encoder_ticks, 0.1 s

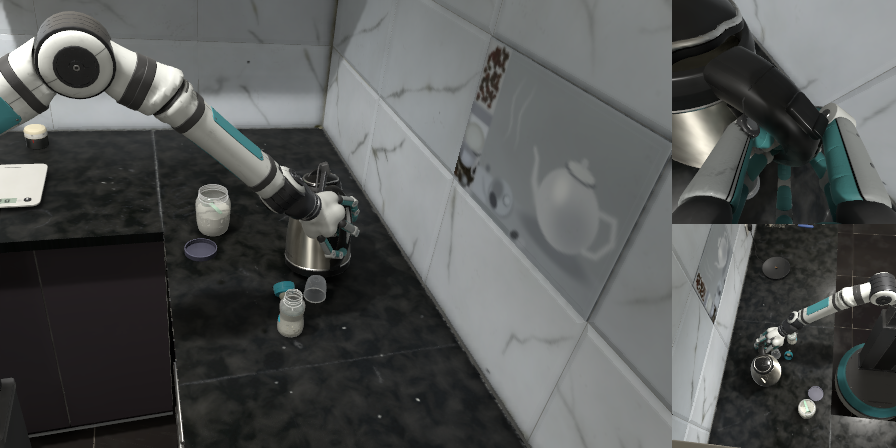R joints 86 49 85 96 17 4, 185 -786 159, 34 -69 -64, -93 -16 -32, 33, tips 0 -5 134, 26 -13 145, 13 16 151, -29 40 147, -8 1 145. Torso joints 751. Camera -779 -377 854, 78 -31 -55, -29 -95 12
3028,2605,3010,3138,2239,2090,33,0,-5,134,26,-13,145,13,16,151,-29,40,147,-8,1,145,751

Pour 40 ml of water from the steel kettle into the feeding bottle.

3054,2635,2992,3163,2294,2084,18,0,4,125,26,-14,144,10,13,150,-26,33,147,2,0,140,751
